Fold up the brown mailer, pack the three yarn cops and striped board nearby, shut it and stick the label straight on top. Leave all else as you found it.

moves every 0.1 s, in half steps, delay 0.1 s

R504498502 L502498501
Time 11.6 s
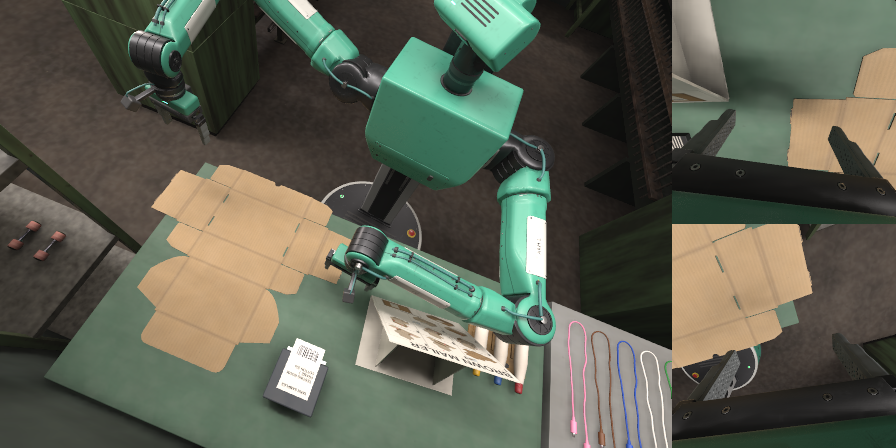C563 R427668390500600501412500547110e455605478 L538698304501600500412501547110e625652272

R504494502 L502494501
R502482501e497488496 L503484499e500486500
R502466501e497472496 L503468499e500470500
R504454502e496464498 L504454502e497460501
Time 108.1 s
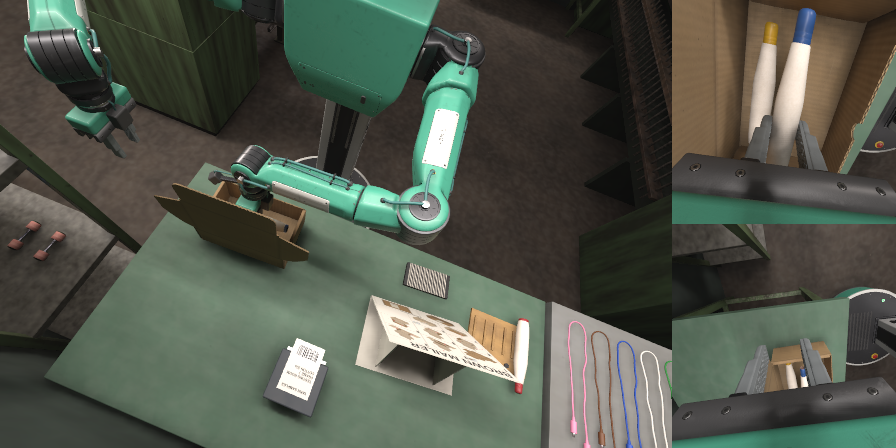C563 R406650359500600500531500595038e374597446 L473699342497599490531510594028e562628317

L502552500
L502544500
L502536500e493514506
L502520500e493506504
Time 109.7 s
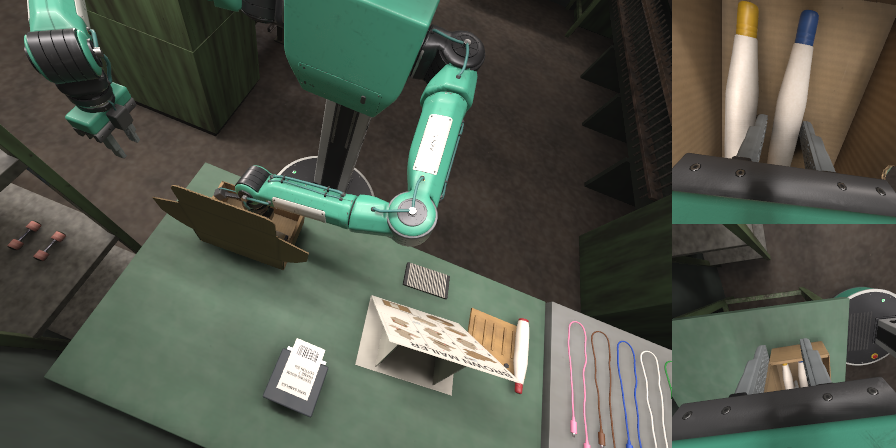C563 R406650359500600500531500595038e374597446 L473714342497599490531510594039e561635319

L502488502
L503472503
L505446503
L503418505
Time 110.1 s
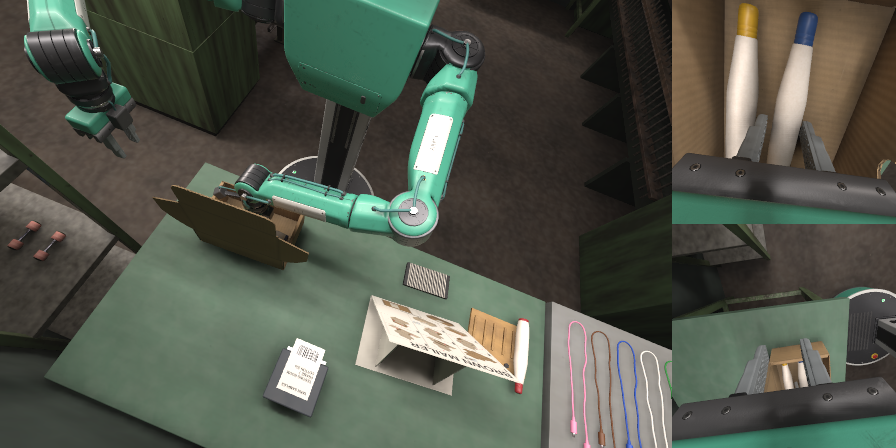C563 R406650359500600500531500595038e374597446 L473712342497599490531510594039e561634319

L512406506500496500500
L530412504500492500500
L560434495502486500500e553458480
L597462486502476500500e585474479
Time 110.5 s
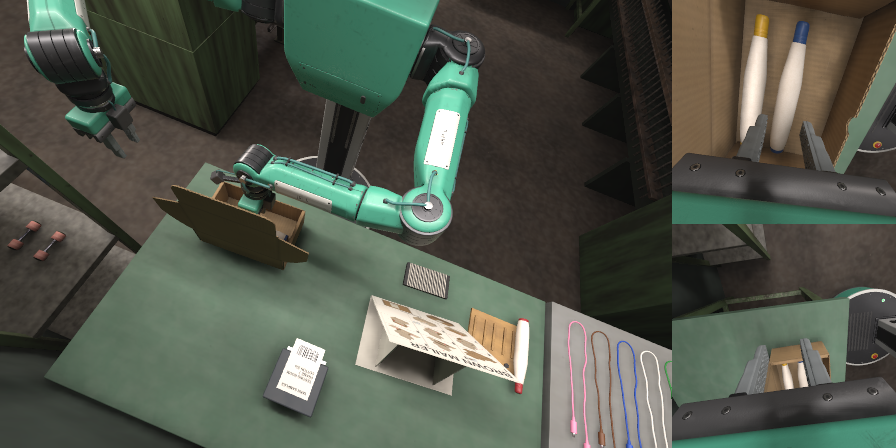C563 R406650359500600500531500595038e374597446 L476694343497599490529511595039e565625316

L624486478502468500500e613494483
L631496472502466500500e624498488
L629498465502468500500
L625498462504470499500
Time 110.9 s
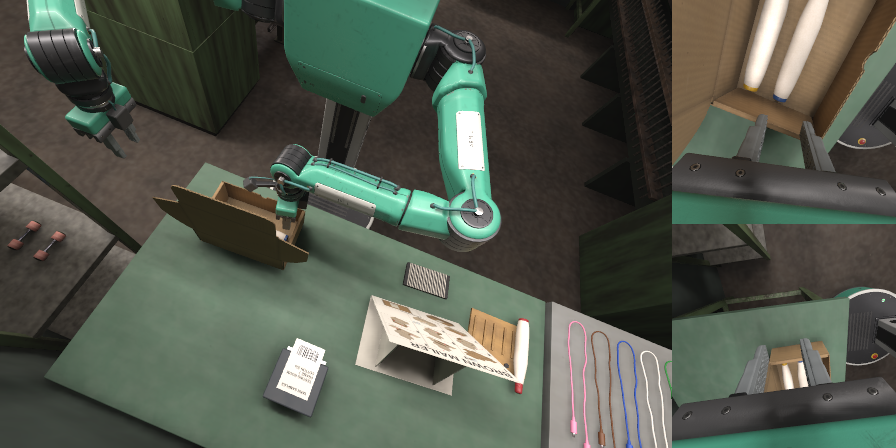C563 R406650359500600500531500595038e374596446 L499689338498600491508509599039e587622313

L626500457504470499500
L625502455502470498500e629490524
L622502452502472498500e626486533
L622502450502472500500e625488543
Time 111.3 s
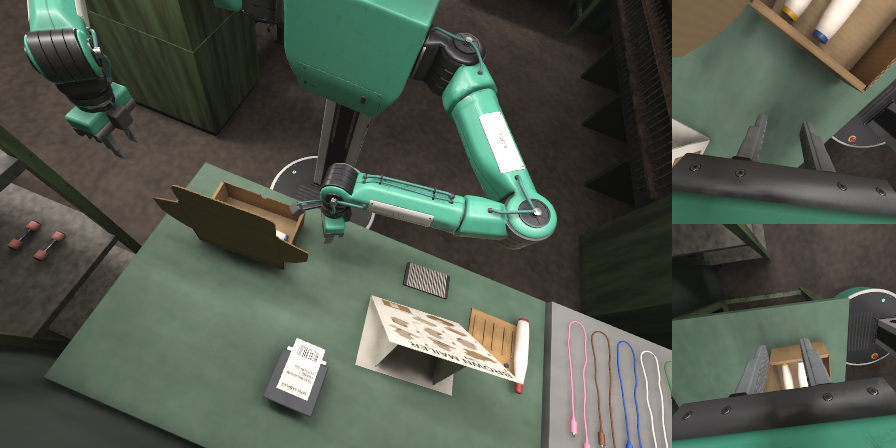C563 R406650359500600500531500595038e374597446 L525689330501600493486507599039e616621316

L618504449502472500500e616492550
L617504447502474500500e609488555
L619504444502474500500
L618504442500474500500
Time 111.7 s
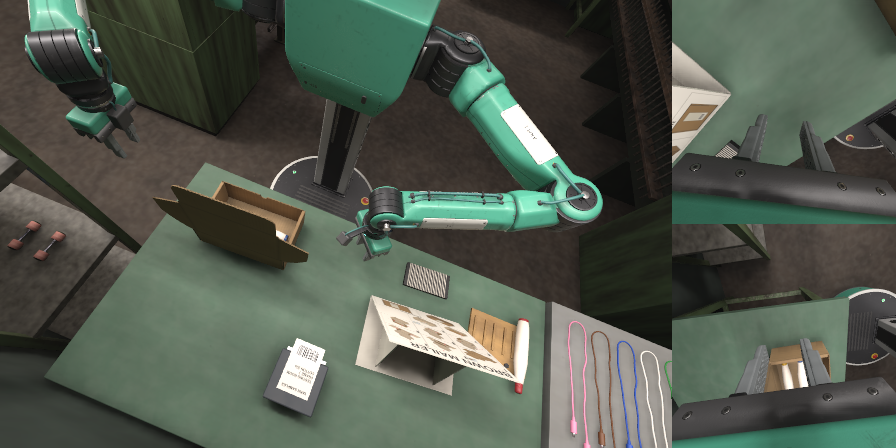C563 R406650359500600500531500595038e374597446 L551690318502600495467506594039e642618327

L614504443500474500500
L616504441502474500500
L612506442502476502500
L614506441500476502500
